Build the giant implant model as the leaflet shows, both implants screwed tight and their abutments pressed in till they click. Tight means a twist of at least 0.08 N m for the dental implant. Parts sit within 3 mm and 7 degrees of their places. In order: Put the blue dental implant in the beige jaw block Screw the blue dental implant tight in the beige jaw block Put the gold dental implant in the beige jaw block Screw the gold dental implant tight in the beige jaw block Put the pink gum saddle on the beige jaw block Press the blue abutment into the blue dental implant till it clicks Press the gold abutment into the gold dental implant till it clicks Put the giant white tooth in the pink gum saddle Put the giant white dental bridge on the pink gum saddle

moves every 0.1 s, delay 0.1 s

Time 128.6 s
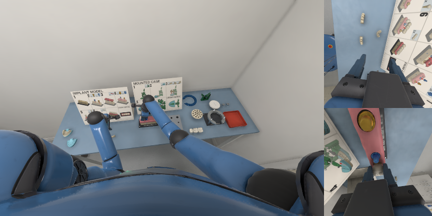C556 R458698360468595496513500401030e520634296 L404682340486594531489467594069e444657255

R500504500
R500504500
hold
hold
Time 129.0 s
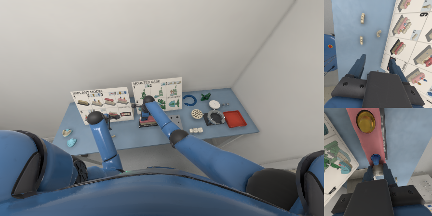C556 R457699360468595496513500401030e520634297 L404682340486594531489467594069e444657255

hold
R500501500
R500500499500500499518
hold
hold
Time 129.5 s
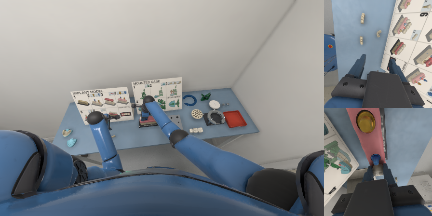C556 R458699360468595496513500401030e520634296 L404682340486594531489467594069e444657255

hold
hold
R500499500
hold
